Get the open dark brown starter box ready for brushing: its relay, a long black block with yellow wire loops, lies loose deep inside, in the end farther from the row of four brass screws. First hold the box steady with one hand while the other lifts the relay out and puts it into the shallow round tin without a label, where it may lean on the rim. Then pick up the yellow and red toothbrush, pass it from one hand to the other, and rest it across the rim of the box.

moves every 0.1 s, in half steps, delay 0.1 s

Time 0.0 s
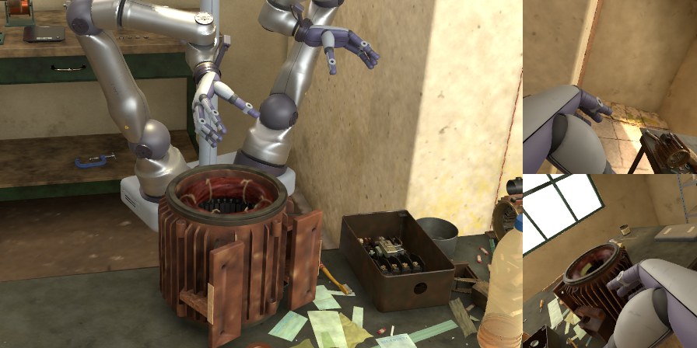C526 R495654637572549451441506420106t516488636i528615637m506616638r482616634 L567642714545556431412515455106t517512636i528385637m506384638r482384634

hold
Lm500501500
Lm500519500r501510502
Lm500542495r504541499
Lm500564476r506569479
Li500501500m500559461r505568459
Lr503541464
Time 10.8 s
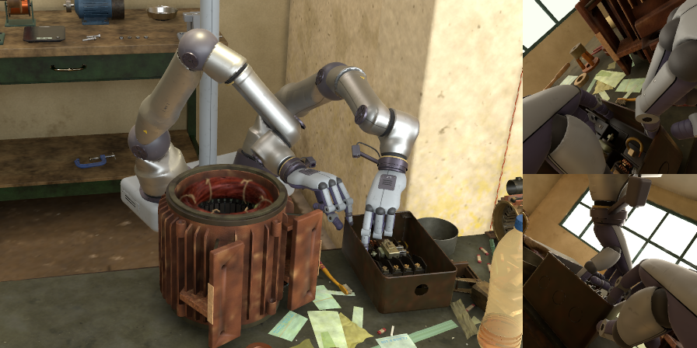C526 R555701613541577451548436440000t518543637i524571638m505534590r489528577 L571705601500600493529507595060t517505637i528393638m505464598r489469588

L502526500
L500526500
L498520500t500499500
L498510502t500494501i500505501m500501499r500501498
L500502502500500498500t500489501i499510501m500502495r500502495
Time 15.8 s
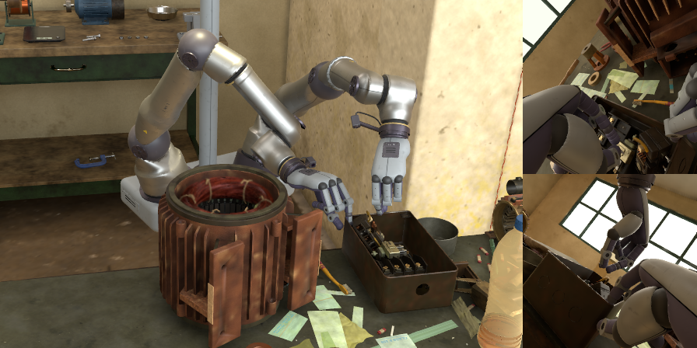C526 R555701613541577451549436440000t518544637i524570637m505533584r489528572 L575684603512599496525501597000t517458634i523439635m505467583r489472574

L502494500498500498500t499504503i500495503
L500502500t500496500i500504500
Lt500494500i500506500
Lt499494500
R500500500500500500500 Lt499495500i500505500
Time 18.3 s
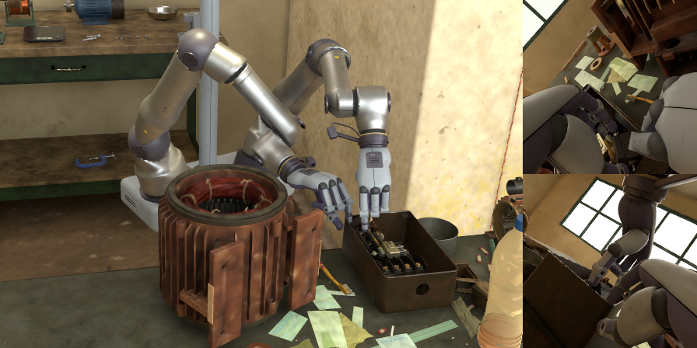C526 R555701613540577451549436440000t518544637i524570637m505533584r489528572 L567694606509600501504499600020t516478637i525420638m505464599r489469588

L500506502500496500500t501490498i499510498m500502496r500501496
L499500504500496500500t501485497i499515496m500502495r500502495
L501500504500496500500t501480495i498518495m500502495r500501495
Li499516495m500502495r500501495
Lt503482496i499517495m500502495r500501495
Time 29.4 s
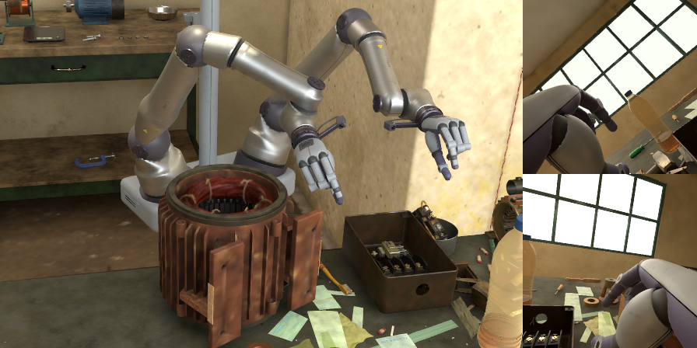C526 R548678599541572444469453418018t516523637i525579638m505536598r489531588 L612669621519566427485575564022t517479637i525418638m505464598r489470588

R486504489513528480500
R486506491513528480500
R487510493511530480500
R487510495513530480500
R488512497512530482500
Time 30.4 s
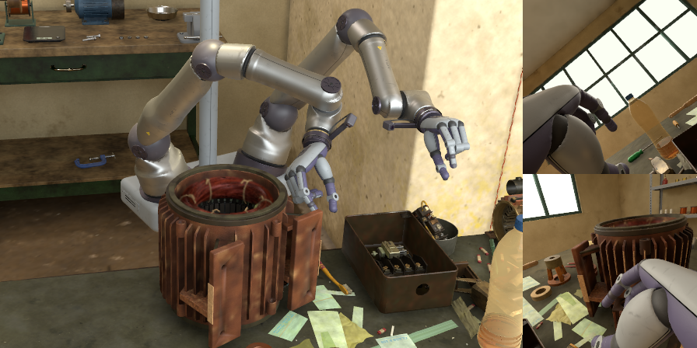C526 R541684597533572439417492445018t516523637i525579638m506536598r489531588 L612669621518565426484576563022t517479637i525418638m505464598r489470588

R493520513514530485500
R494522517514530485500
R496524520516530485500
R495524521516530485500
R497526522516530485500
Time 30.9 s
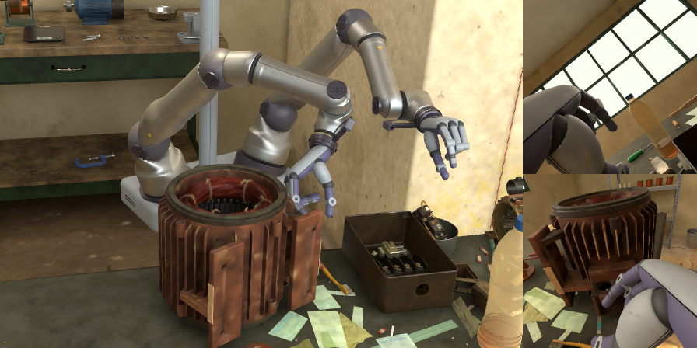C526 R539691602526576441405511471018t516523637i525579638m506536598r489531588 L612669621518565426484576563022t517479637i525418638m505464598r489470588

R500528518513524489500
R501528515510516494500
R500516508505508497500
hold
hold
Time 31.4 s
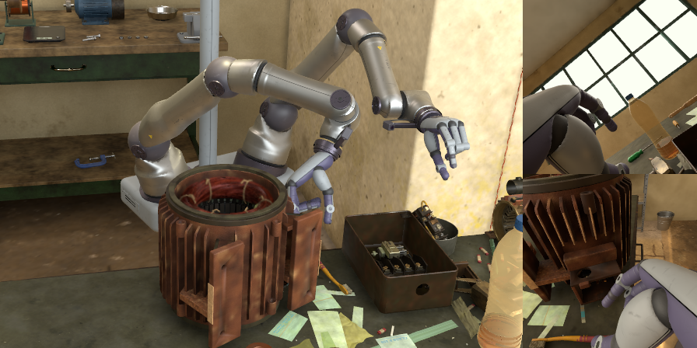C526 R539696606523579443403518485018t516523637i525579638m506536598r489531588 L612669621518565426485576563022t517479637i525418638m506464598r489470588

hold
hold
hold
L498496500
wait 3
Lt500501500i500499500
Lt500506501i501493502m500495509r500499504
Lt500517502i502483503m500476528r500493519
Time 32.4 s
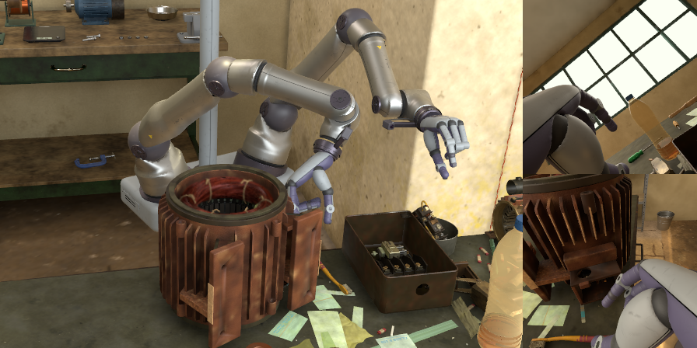C526 R539696606523579443403518485018t516523637i525579638m506536598r489531588 L612668621518565426485576563023t517480637i525417638m506463599r489470588

Lt500526500i503473500m500447537r497458543
Lt500526498i502476497m500430528r495436541
Lm500448512r494427523
Lm500472501r496453505
Lm500490499
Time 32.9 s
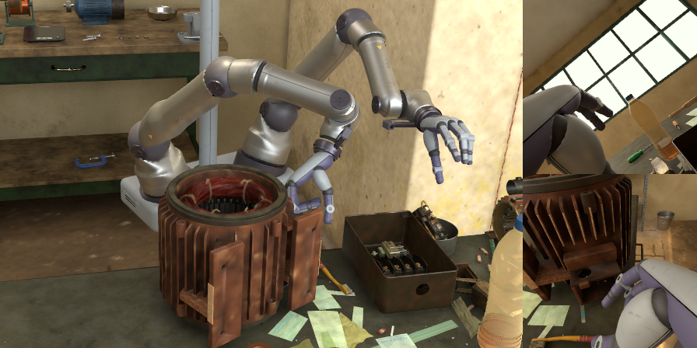C526 R539696606523579443403518485018t516523637i525579638m506536598r489531588 L612668621518565426485576563106t517511636i528386638m505391638r484398636

Li500499500r499492499
hold
Lm500499500r500498499
hold
R500504500t500503500i500496500 Lt500493501i500503501m500503500r500502500
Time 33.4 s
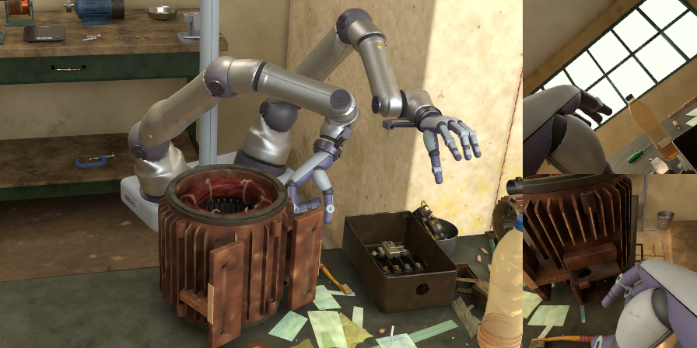C526 R539696606523579443403518485018t516523637i525579638m506536598r489531588 L612668621518565426485576563106t517512636i528385637m505385638r482384634

R502524492500502500500t500506500i499494500 Lt500488501i499509501m500509500r501508500
R506548485 Lt500485501i499511501m500512500r501512500
R508560481500502500500t500505499i499495499 L500500498t500488500i499511500m500512500r501511500
R508562483500502500500t500501500i500499500 Lt500489500i499510499m500512500r501511500
R507552487 Lt500488500i499510500m500512500r501512500
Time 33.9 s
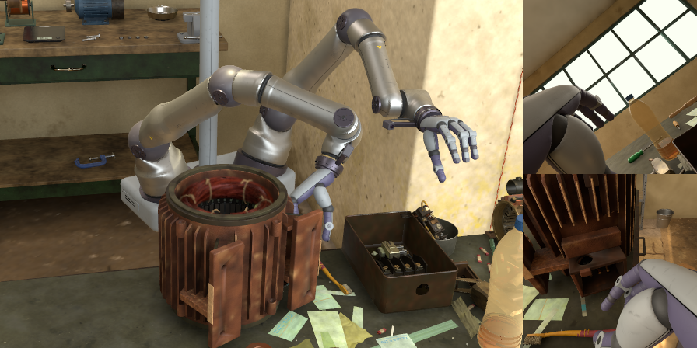C526 R540708602522579443402518487008t517530637i524572638m506536598r489531588 L612668620518565426484576563077t517494637i527400638m505400638r484398634

R504542491i500501500 Lt500486500i499510500m500512500r501511500
R501534494 Lt500488500i499512500m500512500r501511500
R501530494 Lt500491500i499511500m500512500r501512500
R500516498 Lt500492500i499511500m500512500r501512500
R502508500 Lt500498500i499506500m500505500r500505500
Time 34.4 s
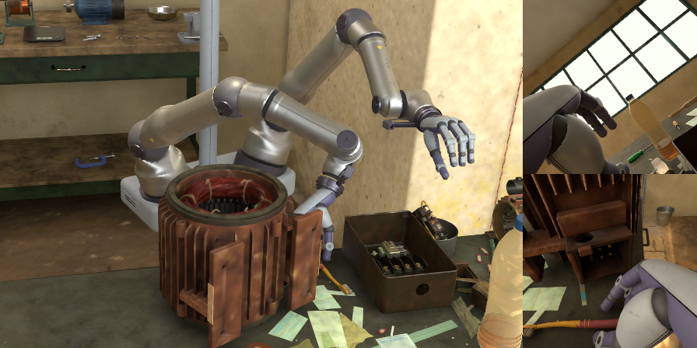C526 R541716600522579442402518487009t517529637i524572638m505536598r489531588 L612668621518565426485576563042t517477637i525417638m505419638r485417634

Rt500506500i500497501 Lt500498500i499506500m500504500r500505500
R502508500502500498500 Lt500499499i500503499
Rt500506499i500496500 Lt500493498i500505499m500503499
Rt500506500i499494500 Lt500499500i500502500m500501500
Ri499493500 Lt500495500i500504500m500501500
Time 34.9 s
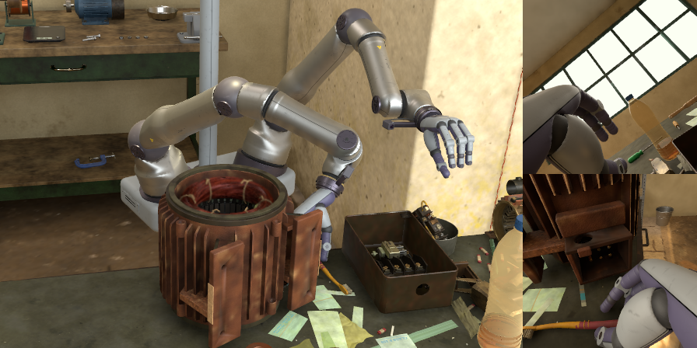C526 R541716600522579442402518487001t517536637i524570639m506536598r489531588 L612668621518565426485576563031t517472636i525424638m505424637r486422634

Rt500504500 Lt500502501i500499500m500499500
Rt499505500i499492499
Rt499506500i499491499
Ri499492499
Rt499508499i499493499
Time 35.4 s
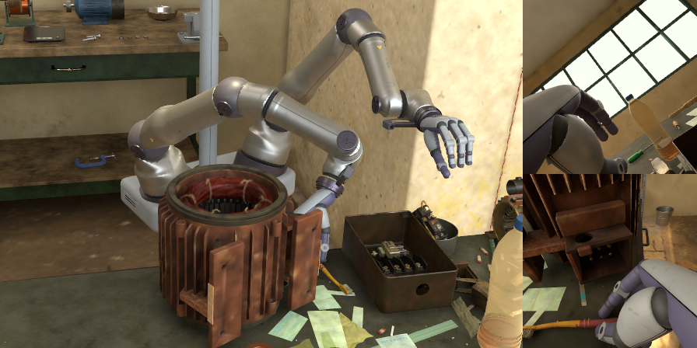C526 R541716600522579442402518487000t517539638i523561639m505537599r489531588 L612668621518565426485576563034t517473637i525423638m506423637r486422634

Rt500507498i500494498
Rt500513495i499489495m500498495r500499496
Rt501518493i499483492r500498495
Rt501519493m500498495r500499495
Rm500498495r500499495
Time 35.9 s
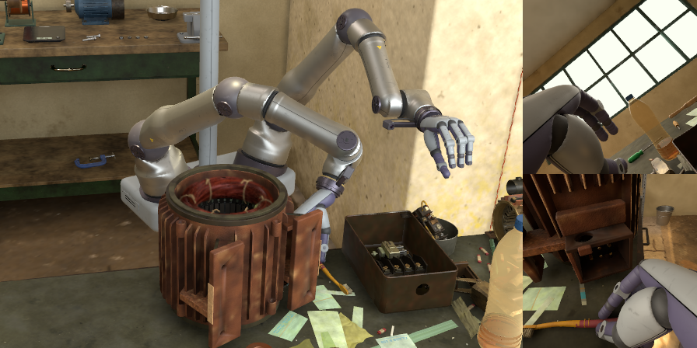C526 R541716600522579442402518487000t517540637i523559638m506536596r489529583 L612668621518565426484576563034t517473637i525423638m505423637r486422634

Rm500498495r500499495 L500500500
Rm500498495r500499495
Rm500498495r500499495
Rm500498495r500499495
Rm500498495r500499495
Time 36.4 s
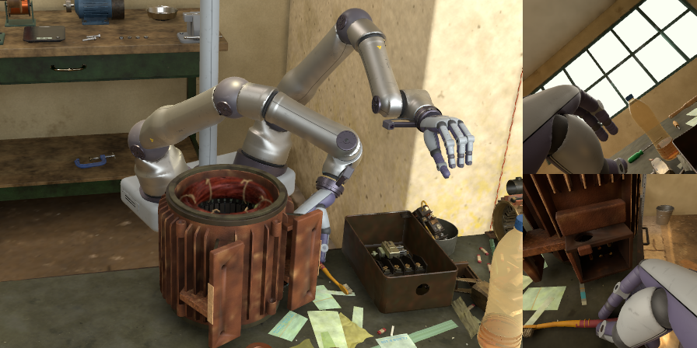C526 R541716600522579443403518487000t517540637i523559638m505535592r489528576 L612668621518565426485576563034t517473637i525423638m505423637r486422634

Rm500498495r500500495
L502504500
Rm500499495
hold
Rm500499495
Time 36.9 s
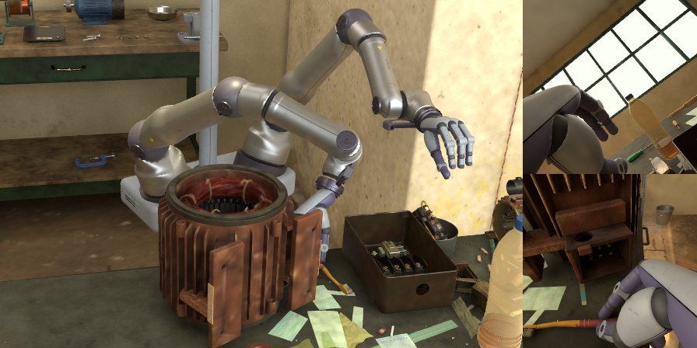C526 R541716600522579443403518487000t517540637i523559638m506534587r489528571 L612669621518565426485576563034t517473637i525423638m506423637r486422634

Rm500499495
hold
R502496500t500518494m500499495
R500482500
R500458500500498500500t501516495i499486494m500499495
R500438500500494500500t502511497i499490497r500500499
R500418500500490500500t502508498i499493498
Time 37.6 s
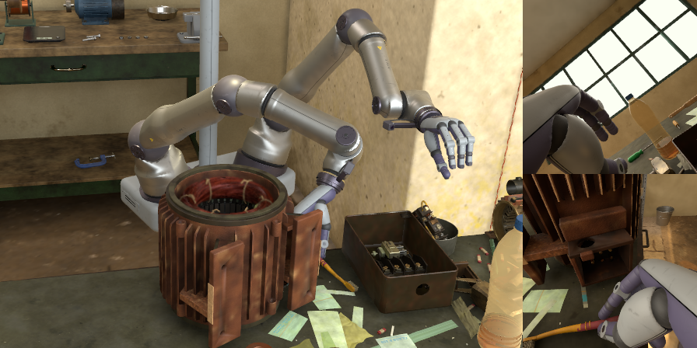C526 R541710600523579443403518486000t515541637i523559638m505533583r489528571 L612669621518565426484576563034t517473637i525423638m506423637r486422634

R498404500500488500500
R498398498498484498500i499492497r500500501
R501398496498482498500t502509497m500499498
R507418497498476500500
R515444497498468498500
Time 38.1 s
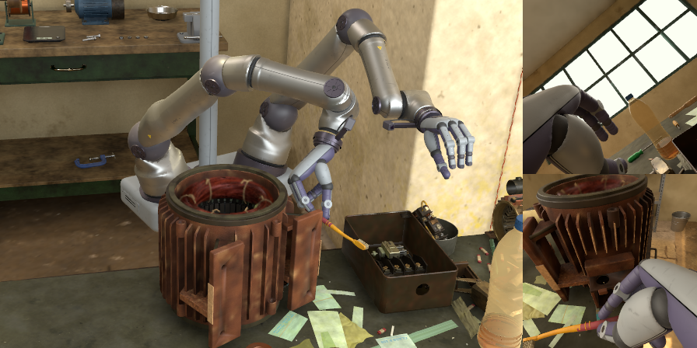C526 R542684600532579447406519472000t515540637i523560639m505533582r489528571 L612669621518565426485576563034t517473637i525423638m506423637r486422634

R520470494498464498500
R524490495497464497500t502509498
R524502495497464495500
R524502493499464496500t503510497i499491496
R524502493498464498500t503512497i499489496 L485502494
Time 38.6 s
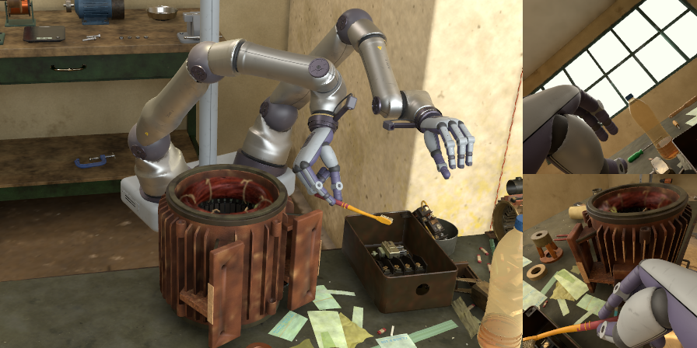C526 R548679599550577460421521442000t516540637i523560639m506532582r489528571 L612669621518565426485576563034t517473637i525423638m506423637r486422634

R524500495498464498500t503513496i499488495m500499497 L464504488
R522500493499464496500t503515495i499486494r500500499 L449506480
R525502491499464496500t503516494i499484493 L445508479
R526502494498464498500t504518494i499483493 L441506478
R524502493498466498500t504517494m500500497 L441506478
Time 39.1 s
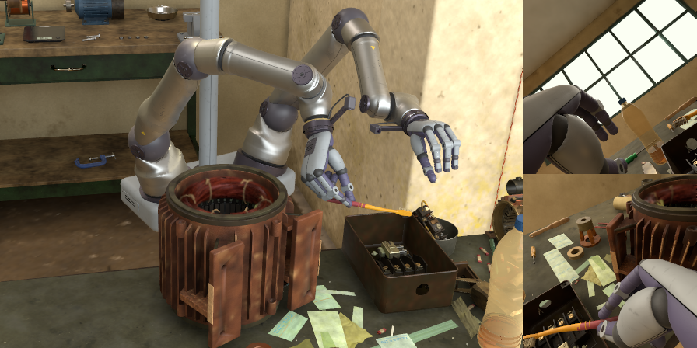C526 R556679598562575478446522419000t516541637i523560638m506532582r489528570 L601670616518565426485576563034t517473637i525423638m505423637r486422634

R524502493499464496500 L441508478
R527502492499464496500 L444508477
R527500492499464496500 L442506476
R527502492499466496500 L441506478
R520500492498472498500 L449506482
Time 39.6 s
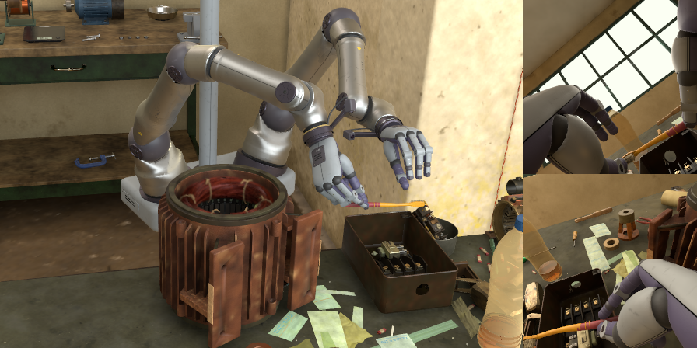C526 R563680597568573500477522405000t516541637i523560638m505532581r489528570 L585672610519565426485576563034t517473637i525423638m505423637r486422634

R516500493498478498500t504515495i499485493 L455506483
R509500498498486498500 L472502489
Rt504510497i499490496 L491500496
Rt504508498i499492497
R500500500m500500498
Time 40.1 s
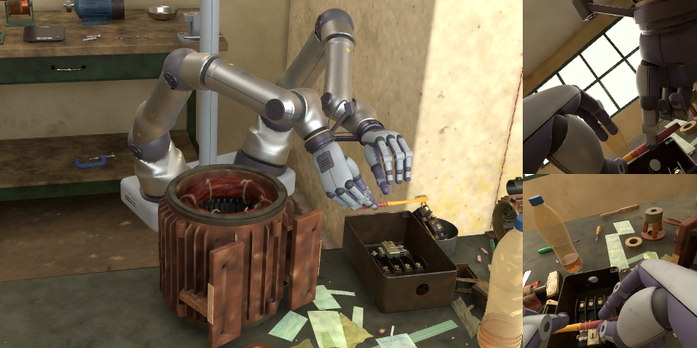C526 R566680597569572509490521403000t516541637i523560638m505532581r489528570 L577673607519565426485576563034t517473637i525423638m506423637r486422634

Rr500500501 L500502500t500498500m500501500r500502500
L500512492m500499500r500503500
L498526481500498500500t500494499i500502500m500501500
L499532475500496498500t500499500m500503500
L501528476t500498500i500501500m500501500
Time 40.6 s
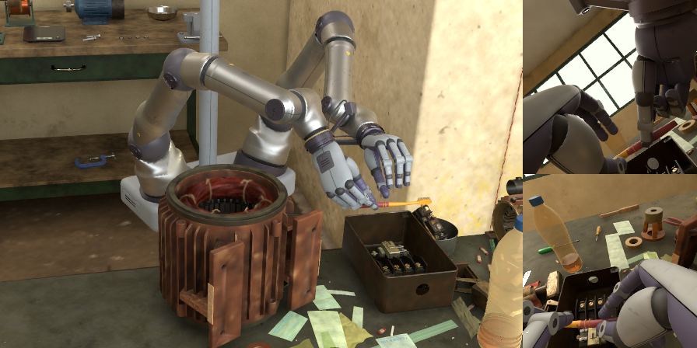C526 R566680597569572509490521403000t517540637i523560638m506533581r489528571 L576677605519565427484576563029t517470636i525424638m506423637r486425634

L503522478t500501500
L504518480t500499500m500500501
L503510488t500496499i500502500m500502500
L501504496t500492498i500504499m500503499
Lt500502500i500499500m500501499
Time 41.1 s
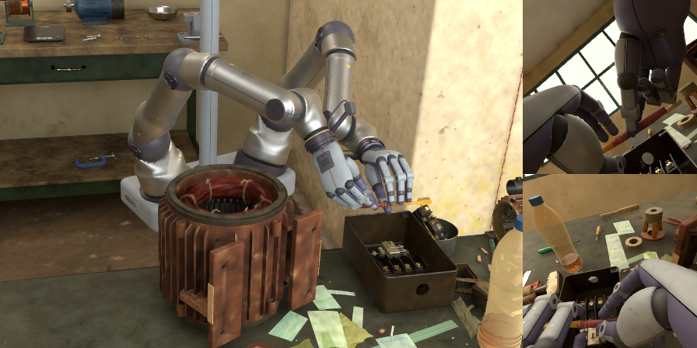C526 R566680597569572509490521403000t517540637i523560638m506533581r489528571 L577681600520565427484576563025t517468636i525426638m505426638r486425634

Lt500503501i500500501m500501500r500502500
Lt500501502i500502501m500503501r501506500
Lt500498501
Lt500496500i499506500m500504500r501506500
Lt500494500i499506500m500505500r501506500
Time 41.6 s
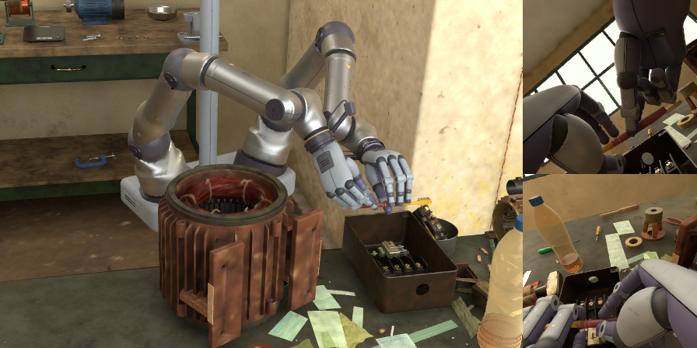C526 R566680597569572509490521403000t517540637i523560638m506533581r489528571 L577681600520565427484576563021t517467637i524429638m505429638r487431634

Li499506500m500505500r501506500
Lt500495500i499506500m500505500r501506500
Li499506500m500505500r501506499
Lt500499500i500501500m500505500r500501499
Lt500495499i500503499m500500499r500501499
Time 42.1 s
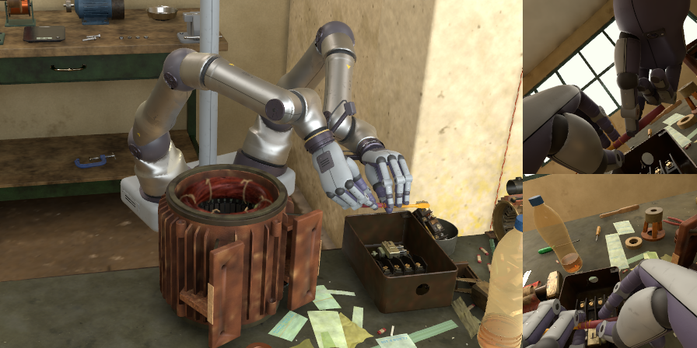C526 R566680597569572509490521403000t517540637i523560638m506533581r489528571 L577681600520565427484576563011t517463638i523436639m505436638r487439634

Lt500490497i500505498m500500499r500501500
Lt500487496i499507498m500501499r500501500
Lm500503499
Lr500502499
Lt501490497
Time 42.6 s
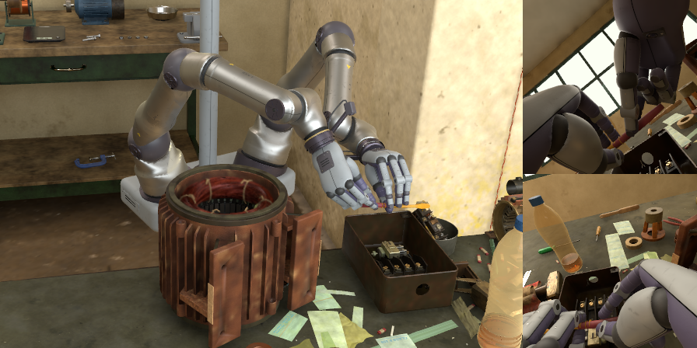C526 R566680597569572509490521403000t517540637i523560638m505533581r489528571 L577681600520565427484576563009t517461637i524436639m505435638r487438634

hold
Rt501509497m500499500
Rt501508498i499493498
Rt501503499i500497499m500500499
Rt500499500i500500499m500500499
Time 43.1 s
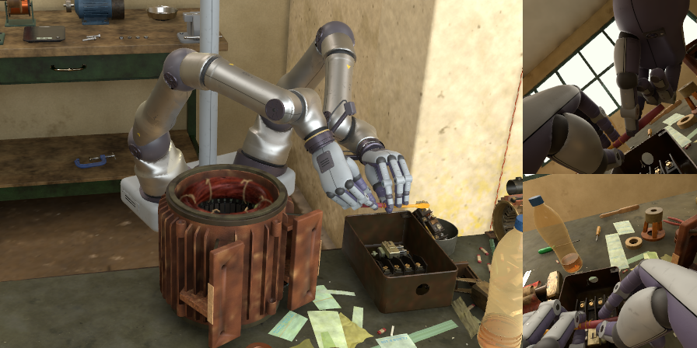C526 R566680597569572509490521403000t517540637i523560639m506532581r489528571 L577681600520565427484576563009t517462637i523437639m506436638r487439634

Rt500499500i500501500
Rt500498500i500502500
Rt500498500i500502500
Rt500495500i500504500m500500501r500500501
Rt500492500i501509500m500502506r500501508
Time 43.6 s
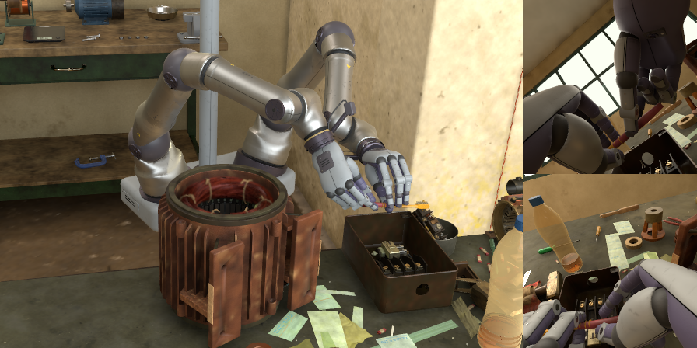C526 R566680597569572509490521403000t517536637i524564638m505532581r489528571 L577681600520565427484576563009t517461637i523437639m506436638r487439634

Rt500489500i501512500m500503510r500501511
Rm500503510r500501512
Rm500502509r500502509
Rt499499500i500502500m500501507r500502506
Rm500501506
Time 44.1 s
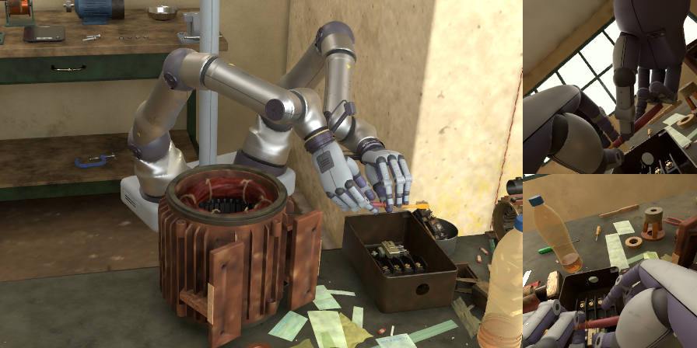C526 R566680597569572509490521403013t517526637i525576638m506536595r489530586 L577681600520565427484576563009t517461637i523437639m506436638r487439634

hold
R500498500r500500501
R490486500498500498500
R477470501498502498500
R462452506497502497500
R451438516497502495500
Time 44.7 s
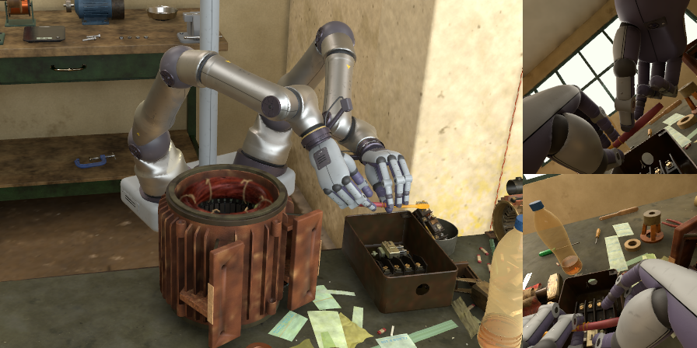C526 R563675597570571508490521403014t516526637i525576638m505536598r489530588 L577681600520565427484576563009t517461637i523437639m505436638r487439634

R441432526497502495500
R438434537497500495500
R446444541497498497500
R459462534
R477480521500498500500
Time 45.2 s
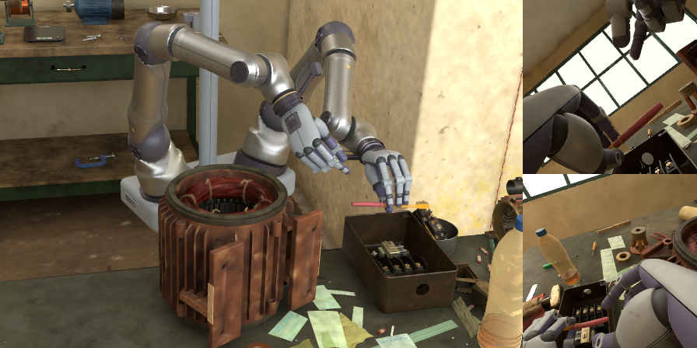C526 R548659605573569505490517402014t516526637i525576638m505536598r489530588 L577681600520565427484576563009t517461637i523437639m506436638r487439634

hold
hold
hold
R500500500
L500508500500500498500
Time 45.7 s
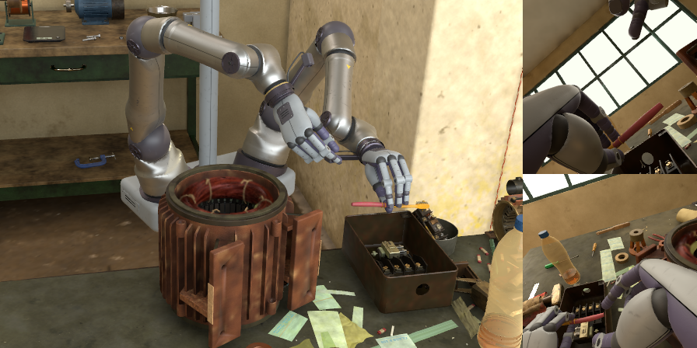C526 R546657607573568505491518402014t516526637i525576638m505536598r489530588 L577681600520565427484576563009t517461637i523437639m506436638r487439634

L502530500502498492500
L504550499503496486500
L502558498503498486500
L502548500500498490500
L502538500
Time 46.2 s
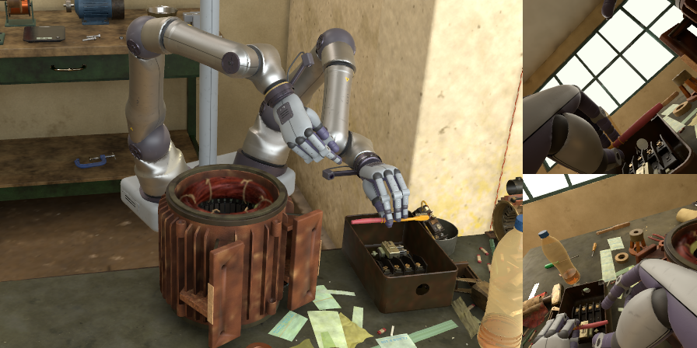C526 R546657607573568505491518402014t516526637i525576638m506536598r489530588 L578693600528564428490576564009t517461637i523437639m505436638r487439634

L500522500500500498500
L500512500t499490497i499507497
L500502500
hold
hold
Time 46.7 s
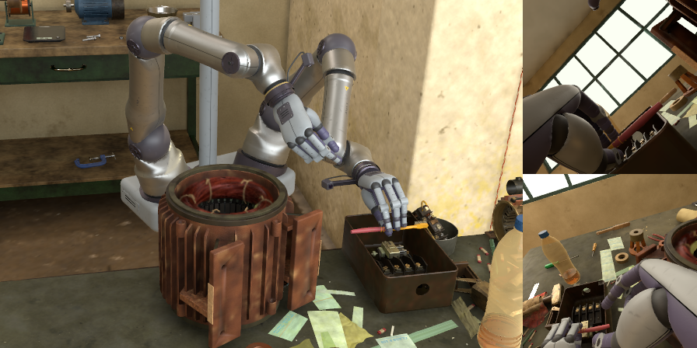C526 R546657607573568505491518402014t516526637i525576638m505536598r489530588 L578696600529564428491576564009t517461637i524436638m506436638r487439634

Lt500494499i500504499m500502499r500501500
Lt500499500i500501500m500501500r500501500
Lt500501500i500499500m500499500r500499500
Lt500501500i500499500m500498500r500498500
Lt500502500i500498500m500497500r500497500
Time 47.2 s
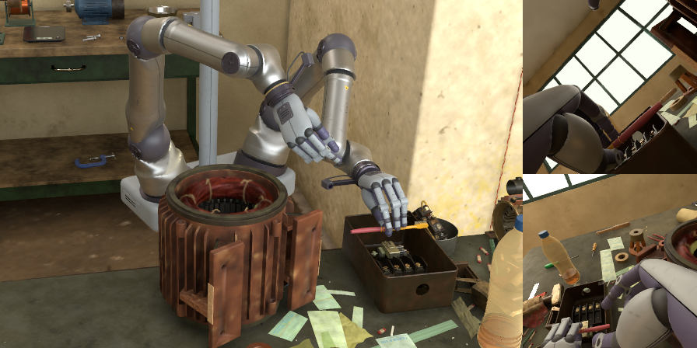C526 R546657607573568505491518402014t516526637i525576638m506536598r489530588 L578696600528564429491576564012t517463637i524435639m505434638r487438634

Lt500503500i500498500m500497500r500497500
Lt500505500i500495500m500496500r499492500
Lt500503499i500496499
Li500498499r500496500
Lr500499500
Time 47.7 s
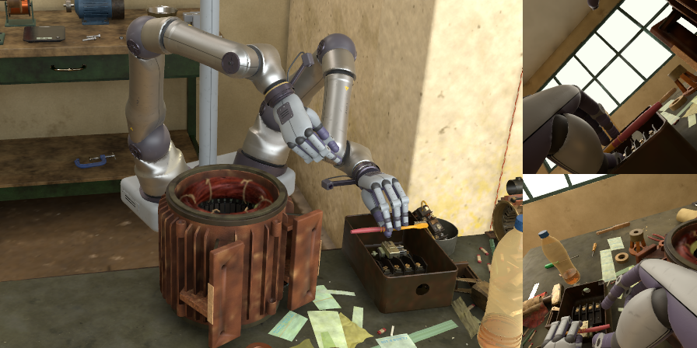C526 R546657607573568505491518402014t516526637i525576638m505536598r489530588 L578696600528564429491576564020t517466637i524430638m505430638r486430634

L499496504m500501500
L497484512
L496470520498498500500
L499462524
L506452528496498501500
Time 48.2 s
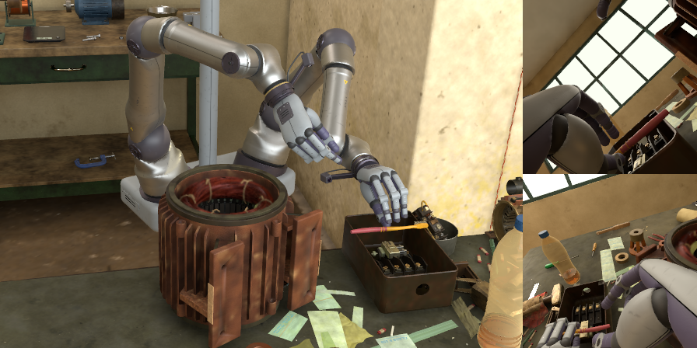C526 R546657607573568506491518402014t516526637i525576638m506536598r489530588 L578690604529563428491576564020t517467636i524430638m505431638r486430634

L517438533492496500500
L527426535488492499500t500505500i500495500m500495499r500495500
L536424533488492499500t500511500i501490500m500489499r499490500
L538430529488492497500t500514500i501486500m500487499r499489500
L534446522490492498500i501490500m500490500r499490500
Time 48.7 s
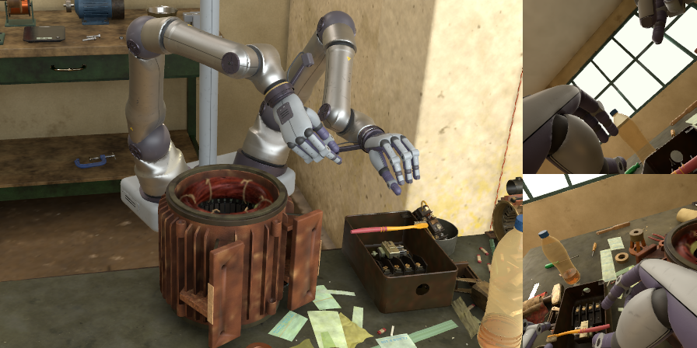C526 R546657607573568506491518402014t516526637i525576638m506536598r489530588 L586671612534555424488583555039t517476637i525421638m505421637r486421634

L524466514
L511484507496498499500
hold
hold
hold
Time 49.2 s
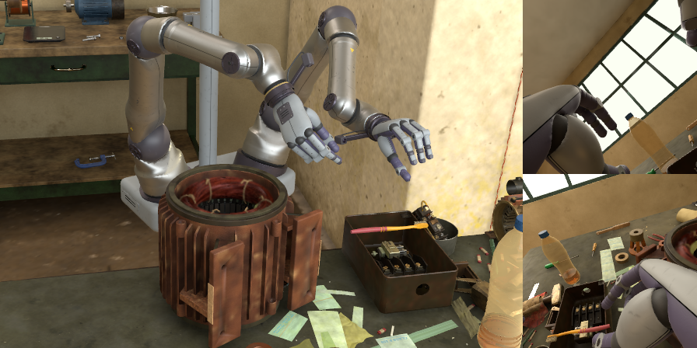C526 R546657607573568505491518402014t516526637i525576638m505536598r489530588 L589666614536553423487584552050t517482637i526415638m506416637r485415634

hold
hold
hold
hold
hold
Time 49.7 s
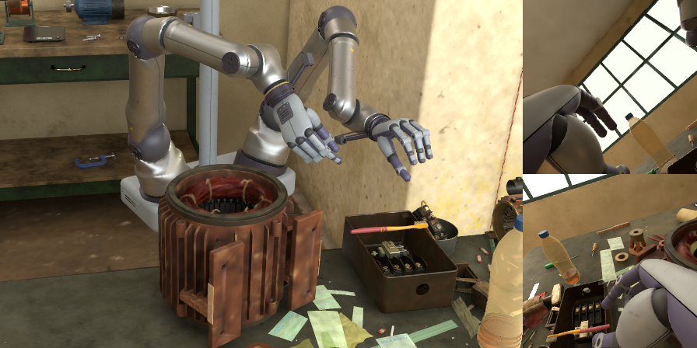C526 R546657607573568505491518402014t516526637i525576638m506536598r489530588 L589666614536553423487585552050t517482637i526415638m506416637r485415634

hold
hold
hold
hold
hold
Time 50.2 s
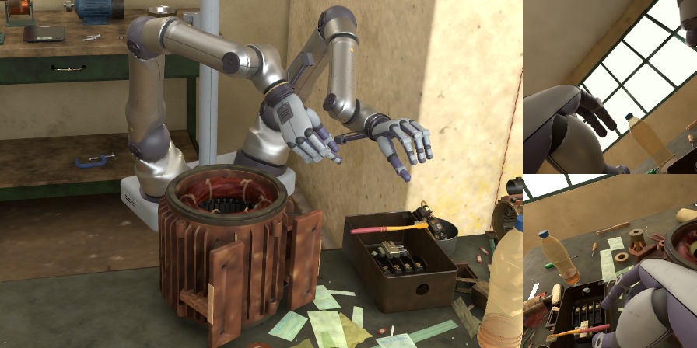C526 R546657607573568505491518402014t516526637i525576638m505536598r489530588 L589666614536553423487585552050t517482637i526415638m506416637r485415634

done
